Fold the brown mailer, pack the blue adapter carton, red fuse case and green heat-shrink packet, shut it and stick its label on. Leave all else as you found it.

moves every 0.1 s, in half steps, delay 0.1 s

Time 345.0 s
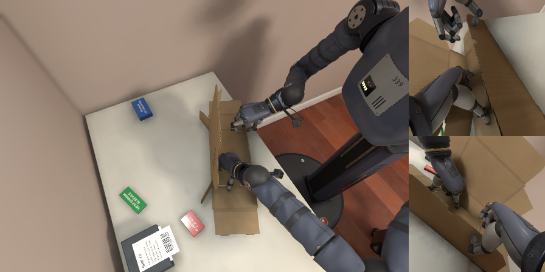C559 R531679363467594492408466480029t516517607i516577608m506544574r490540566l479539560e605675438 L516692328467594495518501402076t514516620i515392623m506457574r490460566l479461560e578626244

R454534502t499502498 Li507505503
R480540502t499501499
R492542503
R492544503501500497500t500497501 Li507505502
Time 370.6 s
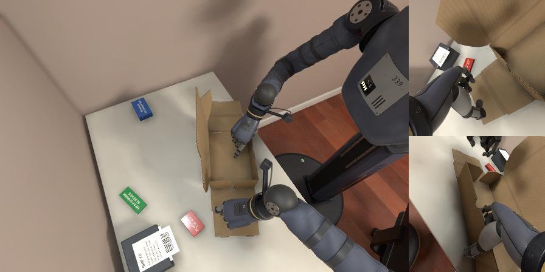C559 R537690355505600507435508424068t515492623i515606623m506544574r490540566l479539560e586668436 L522679289516599499598484493029t516484607i516423608m506457574r490460566l479461560e595620229

L490480539500534500500
L490482541499534498500
L490482541499532498500
L490482539499532498500
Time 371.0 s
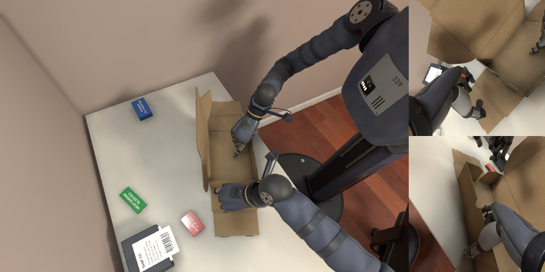C559 R537690355505600507435508424068t515492623i515606623m506544574r490540566l479539560e586668436 L521673299515599494592483465029t516484607i516423608m506457574r490460566l479461560e588617233

L490486539501534497500
L490490535502532499500
L495510523500518500500
Rt501500500 L503530508
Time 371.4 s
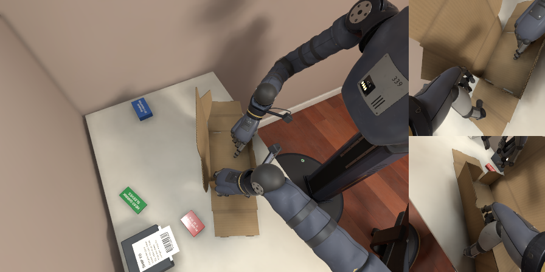C559 R537690355505600507435508424068t515492623i515606623m506544574r490540566l479539560e586668436 L520672307514599490583483447029t516484607i516423608m506457574r490460566l479461560e583617236

L516534499
L529524499
L534520499
Rt499500500 L530522501
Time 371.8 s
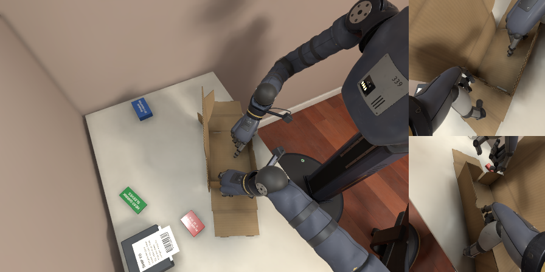C559 R537690355505600507435508424068t516492623i515606623m506544574r490540566l479539560e586668436 L526677307514599490583483447029t516484607i516423608m506457574r490460566l479461560e587620234

L516516499
hold
hold
L496500499
L496480499499490498500
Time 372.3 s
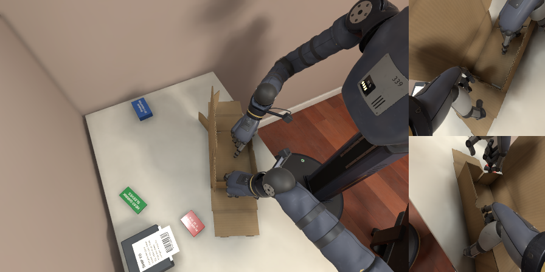C559 R537690355505600507435508424068t516492623i515606623m506544574r490540566l479539560e586668436 L528679307514599491583483447029t516484607i516423607m506457574r490460566l479461560e588620233

L492462496500478500500
L486476484500470500500
L482504470500466500500
L479516463500464500500e510498492
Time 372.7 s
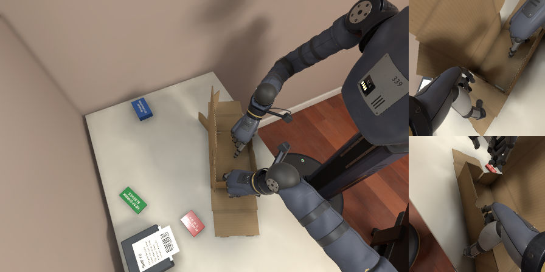C559 R537690356505600507435508424068t516492623i515606623m506544574r490540566l479539560e586668436 L527673305515599493590483459029t516484607i516423608m506457574r490460566l479461560e588619233

L480518460501466502500
L483520461501466502500
L489522460500466500500
L496524457499466498500
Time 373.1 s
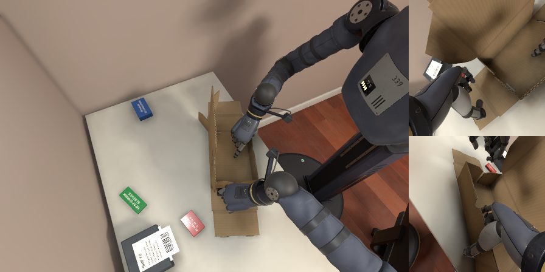C559 R537690355505600507435508424068t516492623i515606623m506544574r490540566l479539560e586668436 L523677296515599498598485487029t516484607i516423608m506457574r490460566l479461560e592620231

L503528457499466498500
L503530457501466497500
L505530456501466497500
L506528456499466498500
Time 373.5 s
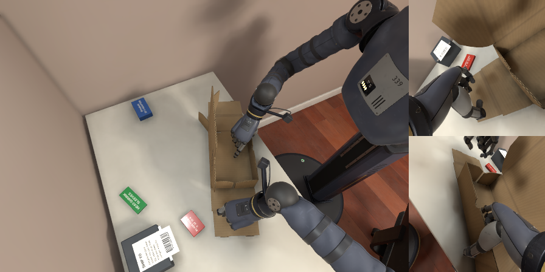C559 R537690355505600507435508424068t516492623i515606623m506544574r490540566l479539560e586668436 L524683287517599503598483513029t516484607i516423608m506457574r490460566l479461560e596621229

Ri502485504 L506530456499466498500
L505530456499466498500
L506528460499468498500
L502518474499480498500
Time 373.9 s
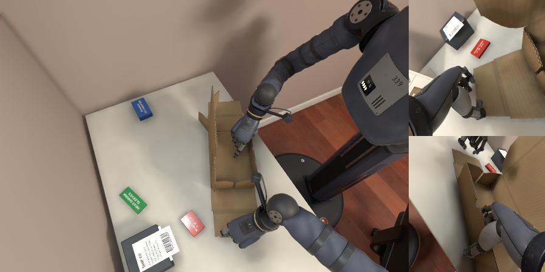C559 R537690355505600507435508424068t516492623i515606623m506544574r490540566l479539560e586668436 L526689277516598507591482538029t516484607i516423608m506457574r490460566l479461560e599623228

hold
hold
hold
hold
hold
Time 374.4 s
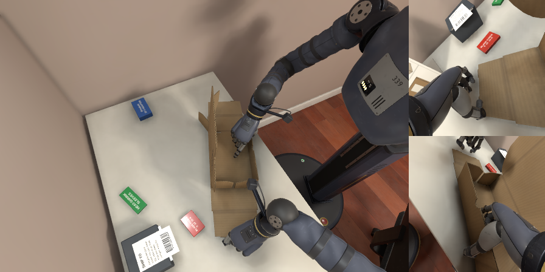C559 R537690355505600507435508424068t516492623i515606623m506544574r490540566l479539560e586668436 L527690275517598508588482543029t516484607i516423608m506457574r490460566l479461560e600623228

Ri503485504 L498502501
hold
Rt501500500
hold
hold
hold
L496502501
hold
hold
hold
Rt499500500
hold
hold
hold
hold
hold
hold
L497502499
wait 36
L496510501
L496518501e494500502
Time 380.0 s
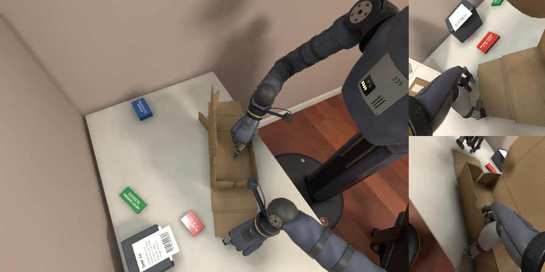C559 R537690355505600507435508424068t516492623i515606623m506544574r490540566l479539560e586668436 L527690275517598508588482543029t516484607i516423608m506457574r490460566l479461560e599623228

L498522501
L496518501
L496512508
L497506511
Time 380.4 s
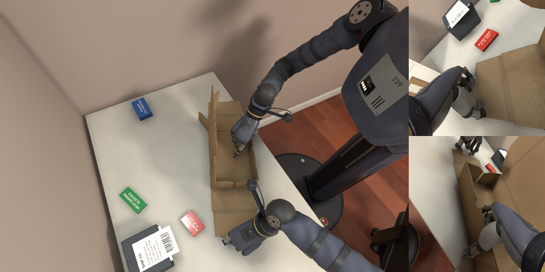C559 R537690355505600507435508424068t516492623i515606623m506544574r490540566l479539560e586668436 L527694276517598508588481543029t516484607i516423608m506457574r490460566l479461560e599624228

R504528501 L498504513
R505528496 L496502514
R505528496 L496496514
R504530501511500488500 L494490515
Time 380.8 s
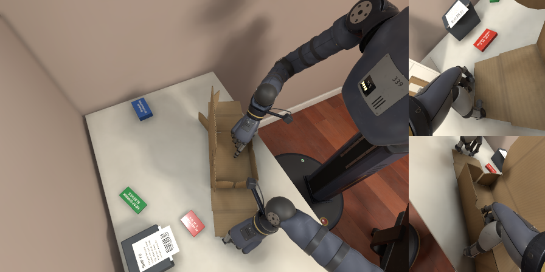C559 R537690354505600507435508425067t516492623i513603624m506544574r490540566l479539560e585668435 L527694277516598508588482544030t516484607i516421608m506457574r490460566l479461560e598624229

L493480517502502499500
Ri506489503 L494472519i501504499
L494468525508504499500i501505499
Ri507489503 L493466530515504499500i501507499
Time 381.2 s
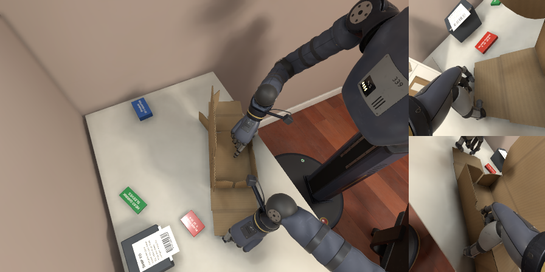C559 R537690354505600507434508425066t516492623i513602624m506544574r490540566l479539560e585668435 L527689278517598508587482545031t516484607i515418609m506457574r490460566l479461560e598623229

L495464535521504499500i501508498
L497466541523506501500i501509498
Ri508490503 L496474546525506500500i501509499
L498482545524504496500
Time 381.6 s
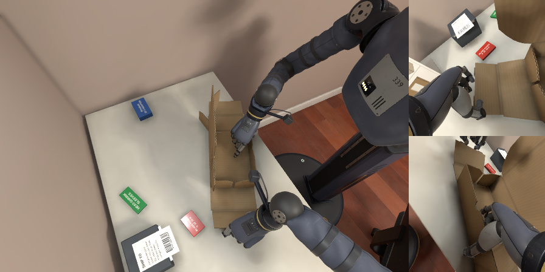C559 R537690354505600507434508425066t516492623i514602625m506544574r490540566l479539560e585668435 L526680283514597522588477542030t516484607i516422606m506457574r490460566l479461560e599620227

R508530504 L502492537520504496500i501505501
R508530506 L503498522514504497500i500503502
R507530508 L505496484511502496500i500501502
R508530510 L503490453509502497500i500499503
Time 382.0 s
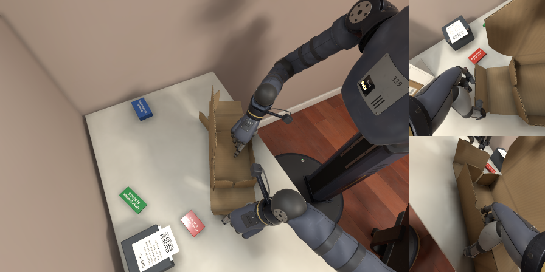C559 R537690355505600507434508426067t516492623i516603624m506544574r490540566l479539560e585668436 L526676289515593533588472537027t516484607i517427606m506457574r490460566l479461560e601620226

L498488456506500500500i499497501
Li499496500
hold
Ri504486504
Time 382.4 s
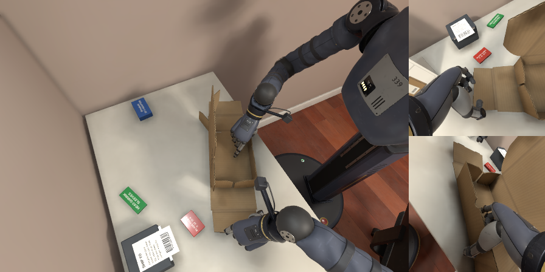C559 R537690356505600507434508425068t516492623i517605624m506544574r490540566l479539560e586668436 L527674283516592537588470536028t516484607i516424608m506457574r490460566l479461560e605617224

Li500499500
Rt501500500i503486504
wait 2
Ri503486503
R508528504511498490500i502486503 L495500504501504504500
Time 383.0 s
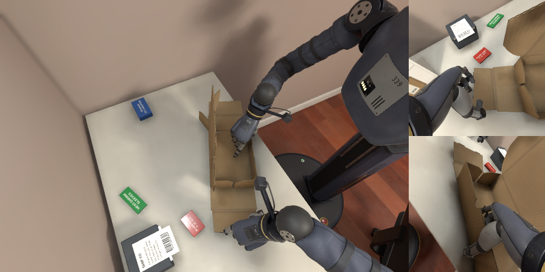C559 R537690356506600507434509425068t517492623i517605624m506544574r490540566l479539560e585668436 L527674283516592537588470536029t516484607i516423608m506457574r490460566l479461560e605617224

L491496518501508516500
Rt499500500 L490492528500512525500e508496497
L490490535501514529500
L489488535502516531500
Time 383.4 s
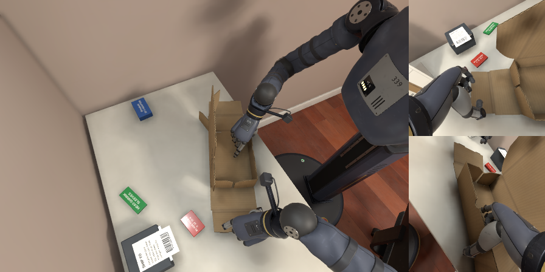C559 R537690356505600507434509425068t517492623i516606623m506544574r490540566l479539560e586668436 L526673286508593536593480531029t516484607i516423608m506457574r490460566l479461560e606617223

L490488535502516531500
L489488535502514531500
Ri502486504 L489488535501514529500
L487488538501512527500
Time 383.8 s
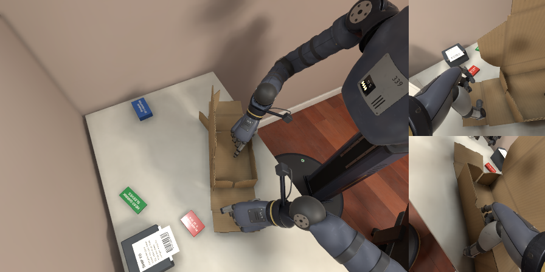C559 R537690356505600507434509425068t516492623i516606623m506544574r490540566l479539560e586668436 L523670295488592537598505518029t516484607i516423608m506457574r490460566l479461560e609619223

L483488539501510523500
L480490542502508518500
Ri503485504 L475490544501506510500
L473492540499504504500
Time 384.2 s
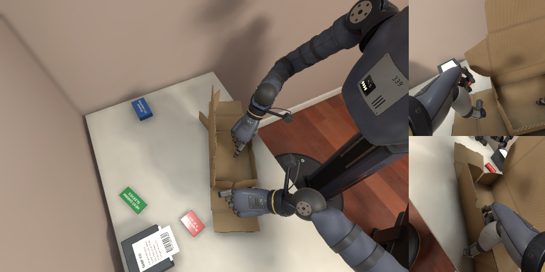C559 R537690356505600507435509425068t516492623i515606623m506544574r490540566l479539560e586668436 L520667303477589539597520512029t516484607i516423608m506457574r490460566l479461560e607623225

L473496521
L477502506
L478502499
L482502497
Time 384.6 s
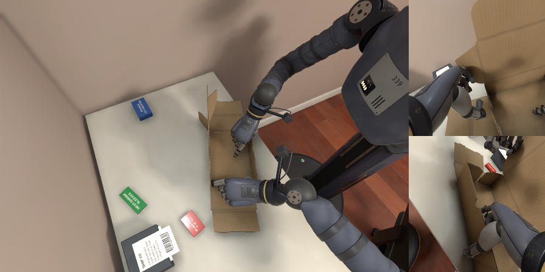C559 R537690356505600507435509425068t516492623i515606624m506544574r490540566l479539560e586668436 L515665308476589539597522510029t516484607i516423608m506457574r490460566l479461560e600626229

L489502499
L499504496
L515506487e517488488
L525508479
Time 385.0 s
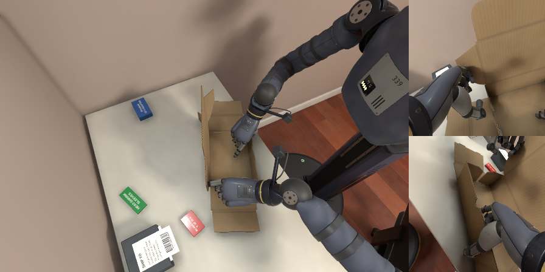C559 R537690356505600507435509425068t516492623i515606624m506544574r490540566l479539560e586668436 L514666308476589539597522510029t516484607i516423608m506457574r490460566l479461560e601625228

L528506478
L523508482
L511506490
L501504497502500499500
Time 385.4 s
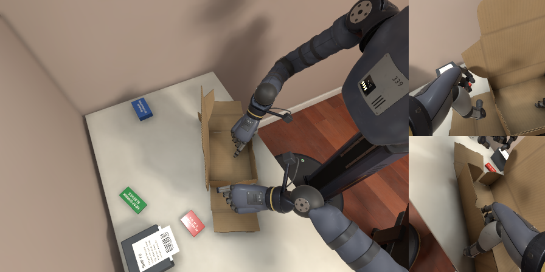C559 R537690356505600507435509425068t516492623i515606623m506544574r490540566l479539560e586668436 L520667303475589539597522510029t516484607i516423608m506457574r490460566l479461560e607623225

hold
hold
hold
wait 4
L500508481499492485500t499506507i499492510
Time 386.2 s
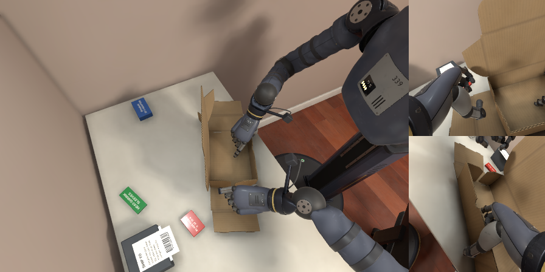C559 R537690356505600507435509425068t516492623i515606624m506544574r490540566l479539560e586668436 L520667304475589540597522510029t516484607i516423608m506457574r490460566l479461560e607623225

L504516463499486473500t500510514i499484518
L506518456498484467500t498520516i499478514
L508518455498484467500t497522509i500484505
L508518455499486466500t502516502i501490499
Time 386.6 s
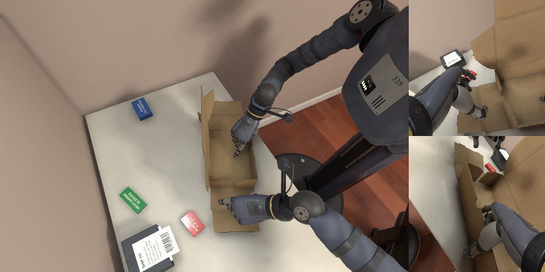C559 R537690356505600507435509425068t516492623i515606624m506544574r490540566l479539560e586668436 L523670295491593537598501522062t514505625i514399625m506457574r490460566l479461560e607619224

L506518456499486466500t501508499
L505518456500486468500
L505518458501488470500
L504518454503498476500
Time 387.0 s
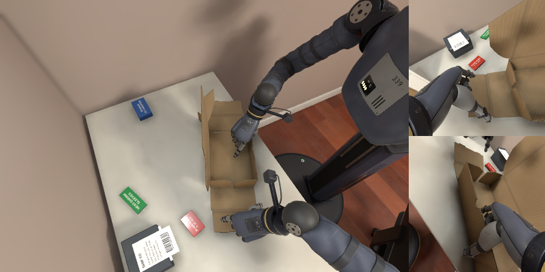C559 R537690356505600507435509425068t516492623i515606624m506544574r490540566l479539560e586668436 L526674285510592537592478531072t515512623i515394624m506457574r490460566l479461560e606617223

L499518454507508483500
L494518451513516489500
L491518448518524496500
L489518449520528502500
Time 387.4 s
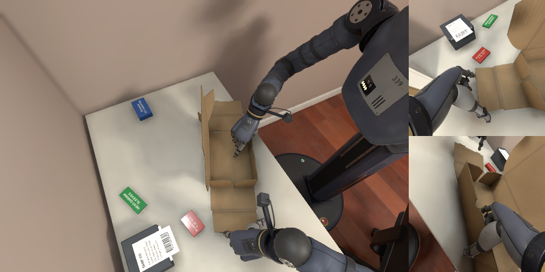C559 R537690356505600507435509425068t516492623i515606624m506544574r490540566l479539560e586668436 L526677275522587544593467518072t515512623i515394624m506457574r490460566l479461560e609616222

L488518451520528504500
L490524470521522506500
L491530490521516508500e497512503
L489530499520512508500
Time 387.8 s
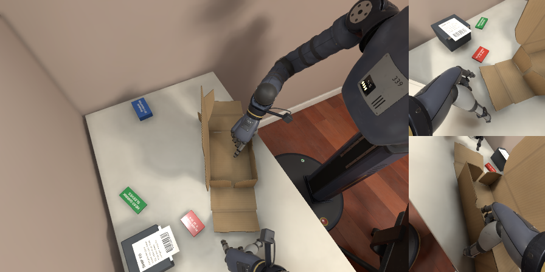C559 R537690356505600507435509425068t516492623i515606624m506544574r490540566l479539560e586668436 L525682269527581553595470497072t515512623i515394624m506457574r490460566l479461560e610618222

L487530498520512508500
L489532499522512510500
L490530501520512508500
L492520515512508504500
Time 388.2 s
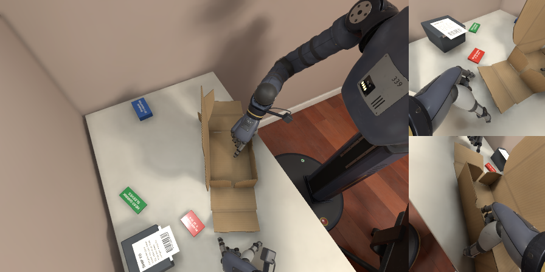C559 R537690356505600507435509425068t516492623i515606624m506544574r490540566l479539560e586668436 L523687269527574562596478484072t515512623i515394624m506457574r490460566l479461560e608624225

L493508530
L495502535
L496498539
L497490547494498502500
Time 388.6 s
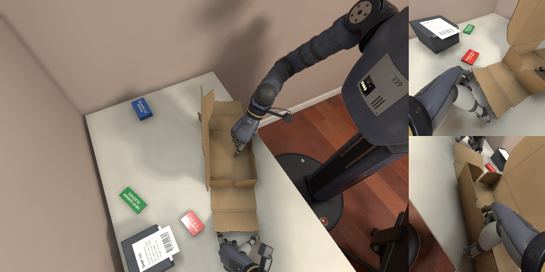C559 R537690356505600507435509425068t516492623i515606624m506544574r490540566l479539560e586668436 L522688276527573563596479483072t515512623i515394624m506457574r490460566l479461560e606626226

L496478558489496504500
L499468561481494506500
L501464561477492512500
L504464556476490516500
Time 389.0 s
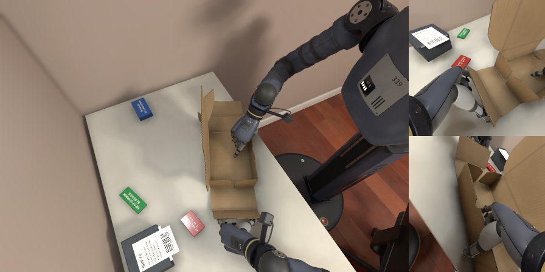C559 R537690356505600507435509425068t516492623i515606624m506544574r490540566l479539560e586668436 L522682288520582554598483490072t515512623i514394624m506457574r490460566l479461560e606621225

L504464551477490518500i501500500
L506464549477490520500
L505464547478492522500i504501501
L499468549477502520500
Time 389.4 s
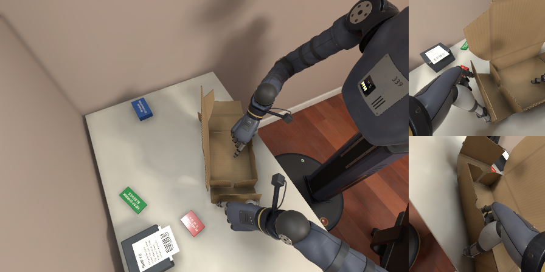C559 R537690356505600507435509425068t516492623i515606624m506544574r490540566l479539560e586668436 L523673298502592539600498500073t514512623i514393623m506457574r490460566l479461560e606619224

L495470548477512518500i503502501e465504516
L494472546478520516500
L498478545480524515500
L500486544484526514500
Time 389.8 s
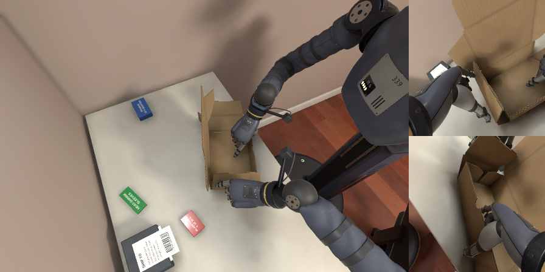C559 R537690356505600507435509425068t516492623i515606624m506544574r490540566l479539560e586668436 L523667306494596526599509489072t515512623i516395624m506457574r490460566l479461560e600620227

L501492540488530515500
L501498529490532514500
L501504521494532515500
L500508519494530515500
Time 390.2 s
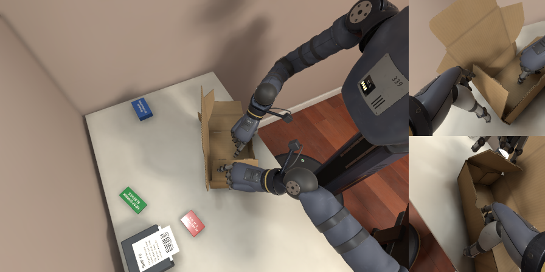C559 R537690356505600507435509425068t516492623i515606624m506544574r490540566l479539560e586668436 L523666314487597519591520463072t515512623i516395624m506457574r490460566l479461560e596621229

L499514517494530513500i500500499
Rt499500500 L500530519491532511500
L498544520488530508500
L495544516485512499500
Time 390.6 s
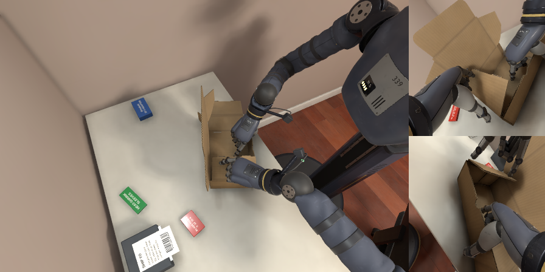C559 R537690356505600507435509425068t516492623i515606624m506544574r490540566l479539560e586668436 L524670318482597516580524444072t515512623i515394623m506457574r490460566l479461560e596621229

Ri504486504 L493536511480494490500i500504502e463508523
L493530504477484487500i500506502
L491524499475480489500i501507503
L491522497474476492500i500507502
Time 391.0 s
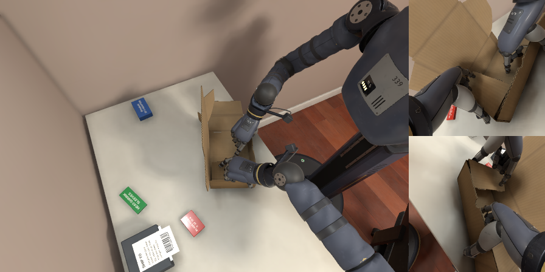C559 R537690356505600507434509425069t516492623i515606623m506544574r490540566l479539560e586668436 L523677319488599498584509446072t512514622i516398624m506457574r490460566l479461560e587624235

L492518494473478494500t504497502i500507502
L497512486477496495500t506496502i499506501
L503508476481516494500t507495502
L504504473485528494500t506496502i498505501
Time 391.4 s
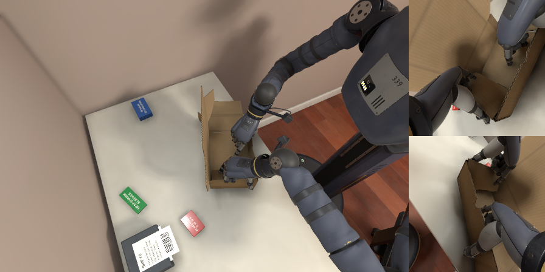C559 R537690356505600507434509425069t516492623i516606624m506544574r490540566l479539560e586668436 L523679316492598481585497447068t515513623i516402626m506457574r490460566l479461560e582623239

L503504478491532497500
Ri503485504 L504504480493532498500t499501500i499506501
L504506482496530499500t497502499
Ri502485504 L500518487497520499500
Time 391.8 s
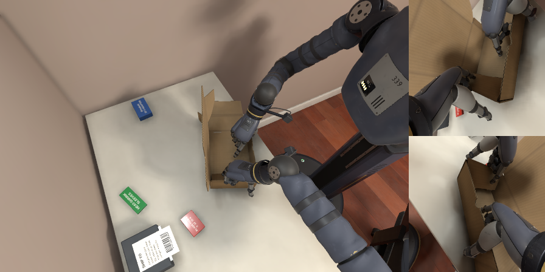C559 R537690356505600507434509425068t516492623i516606624m506544574r490540566l479539560e586668436 L524679313488597478571493430067t517511624i515401625m506457574r490460566l479461560e584620236

L499534492i500507502
L500544494t500501500
Rt500499500 L502550493i501506501m500499503
Rt500497500 L504554492i501503500m500501506
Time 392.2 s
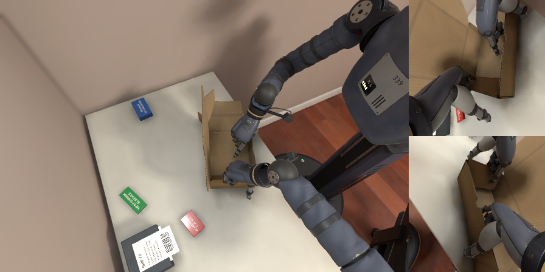C559 R538690356505600507434509425069t515491623i515607623m506544574r490540566l479539560e586668436 L523680313484596479567495426066t515512623i515406627m507456567r490460566l479461560e585621236

Rt500497500 L506556492i501500500e499512504
Rt500498500 Lm499502510
L504546482496494493500i500499500m499499514
Rt500499500 L506526481492482496500m499499516
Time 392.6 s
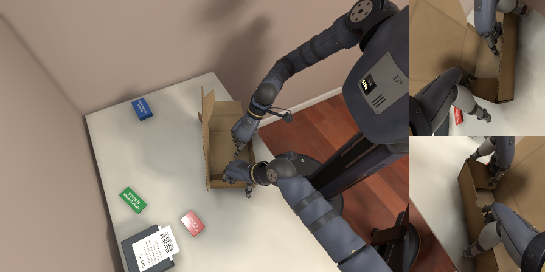C559 R538690356505600507435509425073t515488623i515608623m506544574r490540566l479539560e586668436 L524681314484596478567494426066t515512623i516405626m506457564r490460566l479461560e584621237

L506508481491472499500m500499517
L501508483494480500500i499501500m500499515
Lm500498511
Rt500501500 L495518485499496498500i498503500m499498510
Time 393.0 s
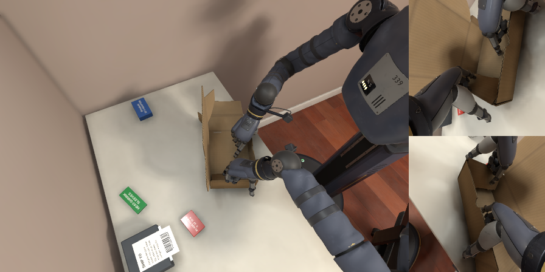C559 R538690356505600507435509425074t515487623i515608623m506544574r490540566l479539560e586668436 L525679314486595472575492434068t515512623i517401625m506457574r490460566l479461560e583622238

L495520485
Rt499501500 Lm500497508
Li498505501
hold
Li499506501
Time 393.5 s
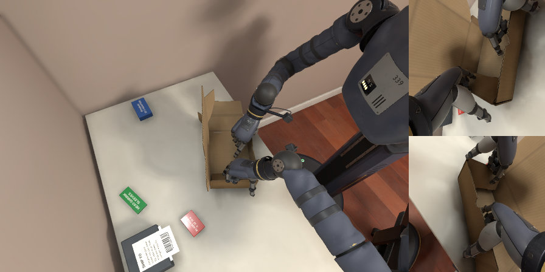C559 R538690356505600507435509425073t515488623i515608623m506544574r490540566l479539560e586668436 L525679314485595473575493434068t515512623i515401625m507457575r490460566l479461560e583622238

Li499507501m499498507
Rt501500500
L495520485499492496500i499507502
L494518483494484500500i499507502
